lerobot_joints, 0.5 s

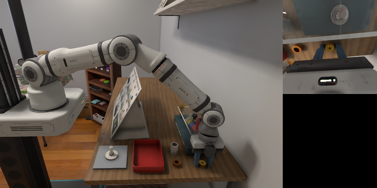R joints 18 69 60 0 51 -107, 723 -215 813, 0 1 -100, 100 -2 0, 38. Torso joints 568. Base. Camera 459 -706 1324, 4 92 -39, 100 -4 1
{"j1.pos": 18.1, "j2.pos": 69.5, "j3.pos": 60.1, "j4.pos": 0.4, "j5.pos": 50.6, "j6.pos": -107.0, "grip.pos": 35, "t1.pos": 567.8, "forward.pos": 0.0, "left.pos": 0.0, "turn_left.pos": 0.0}

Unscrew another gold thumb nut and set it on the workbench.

{"j1.pos": 17.5, "j2.pos": 62.6, "j3.pos": 63.3, "j4.pos": 0.4, "j5.pos": 54.1, "j6.pos": -100.3, "grip.pos": 35, "t1.pos": 567.8, "forward.pos": 0.0, "left.pos": 0.0, "turn_left.pos": 0.0}
